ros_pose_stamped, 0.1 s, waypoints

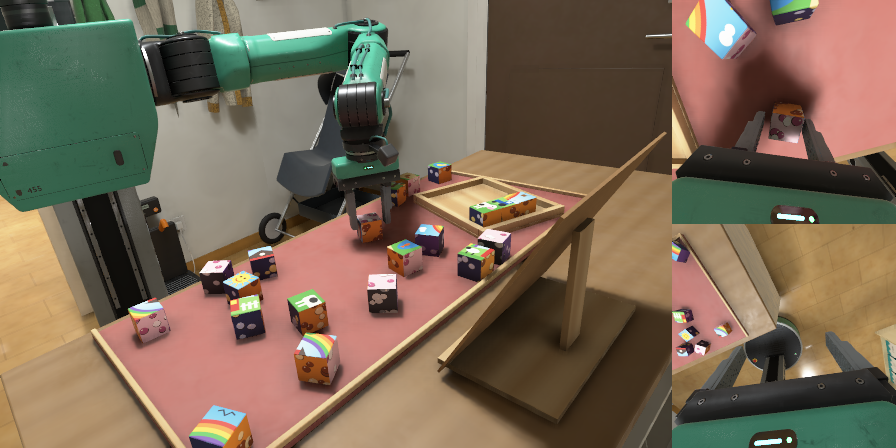R 515 -199 330, 0 0 -100, 0 -100 0, 110. L 406 452 45, 0 1 -100, -27 -96 -1, 52. Base. Camera 1077 73 385, -83 38 -41, 46 88 -11
right_pose: {position: {x: 0.5146, y: -0.1988, z: 0.3304}, orientation: {x: 1.000, y: 0.000, z: -0.001, w: 0.001}}
right_gripper: {position: 0.1100}
left_pose: {position: {x: 0.4062, y: 0.4518, z: 0.0452}, orientation: {x: -0.991, y: 0.135, z: 0.000, w: 0.004}}
left_gripper: {position: 0.0518}
base: {forward: 0.0000, left: 0.0000, turn_left: 0.000}

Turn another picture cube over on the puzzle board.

right_pose: {position: {x: 0.5150, y: -0.1987, z: 0.3302}, orientation: {x: 1.000, y: 0.000, z: -0.001, w: 0.000}}
left_pose: {position: {x: 0.4040, y: 0.4500, z: 0.0451}, orientation: {x: -0.991, y: 0.135, z: -0.001, w: 0.004}}
left_gripper: {position: 0.0328}
base: {forward: 0.0000, left: 0.0001, turn_left: 0.000}
